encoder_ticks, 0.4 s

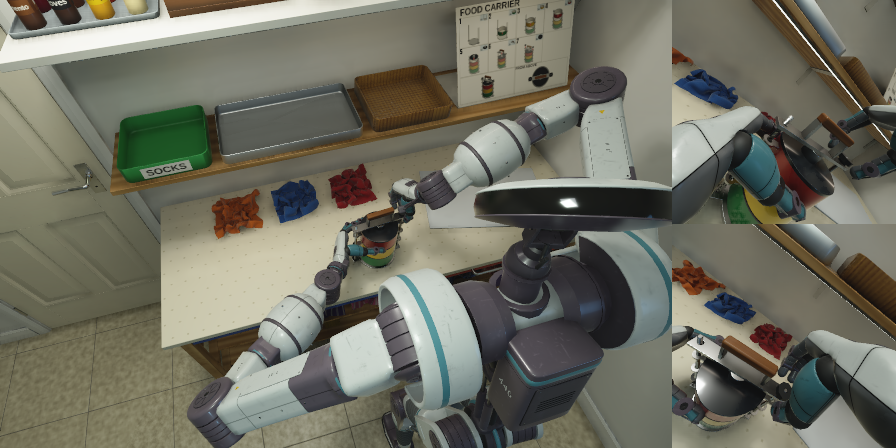R joints 118 32 -118 132 46 -75 107, 533 -5 1018, -1 -2 -100, 100 8 -1, 43, tips 21 26 153, 33 90 154, 9 90 154. L joints 17 60 -43 124 136 10 -11, 516 107 937, 20 -95 -26, -98 -20 0, 110, tips 21 4 154, 29 -128 154, 5 -125 155. Torso joints 530. Base. Camera -160 389 2036, 56 -14 -81, -27 -96 -2
3389,2408,702,3553,2568,1192,3264,43,21,26,153,33,90,154,9,90,154,2246,2735,1560,3455,3596,2167,1925,110,21,4,154,29,-128,154,5,-125,155,530,0,0,2048

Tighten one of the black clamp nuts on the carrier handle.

3434,2484,649,3548,2542,1465,2969,40,21,30,153,33,88,154,9,87,154,2251,2737,1557,3458,3600,2170,1924,96,21,-8,156,29,-121,156,5,-120,156,529,0,0,2048
